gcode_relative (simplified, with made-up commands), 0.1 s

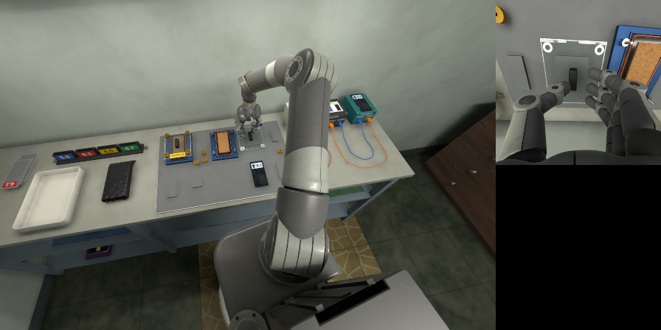R 688 -139 85, 0 2 -100, 19 98 2, 28, tips 0 -26 175, 30 25 178, 0 25 178, -30 26 179. Camera 5 131 894, 50 -20 -84, -36 -93 0

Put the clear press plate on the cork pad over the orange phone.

G91 G1 X-0.1 Y-2.3 Z-2.4 A0.0 B0.0 C0.0 S30.0
